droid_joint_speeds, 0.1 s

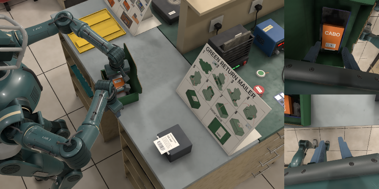R joints 125 53 -117 116 104 -76 39, 429 -212 997, 15 6 -99, 34 -94 -1, 35. L joints 100 2 -101 67 98 -92 -31, 514 -3 943, 2 15 -99, -100 8 -1, 58. Torso joints 350. Base. Camera 247 -1022 2278, 21 54 -82, 93 -38 -1

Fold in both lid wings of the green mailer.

[-0.10, -0.26, -0.03, -0.64, 0.33, 0.17, -1.59, 0.68, 0.18, 0.37, 0.00, 0.64, -0.13, 0.07, -0.84, 0.49, -0.006, 0.000, 0.000, 0.00]
